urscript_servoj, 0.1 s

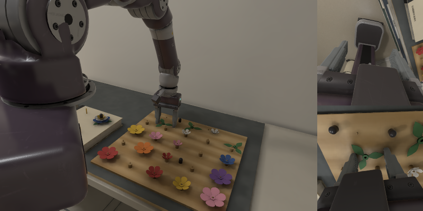R joints 48 68 21 59 0 32 -6, 378 -545 32, -1 1 -100, -67 -74 0, 58. L joints -29 19 11 119 0 31 29, 349 29 276, 0 0 -100, 0 -100 0, 94. Torso joints 840. Base. Camera -285 -218 469, 82 -36 -44, -39 -92 4
servoj([0.8418, 1.1870, 0.3729, 1.0313, -0.0022, 0.5593, -0.1074]) # right
rq_move(97) # right
servoj([-0.5032, 0.3269, 0.1899, 2.0845, -0.0012, 0.5397, 0.5045]) # left
rq_move(0) # left
set_torso([0.840])
set_base([0.000, 0.000, 0.0000])

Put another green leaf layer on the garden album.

servoj([0.8424, 1.1817, 0.3786, 1.0370, -0.0058, 0.5462, -0.1050]) # right
rq_move(105) # right
set_base([0.000, 0.000, 0.0002])
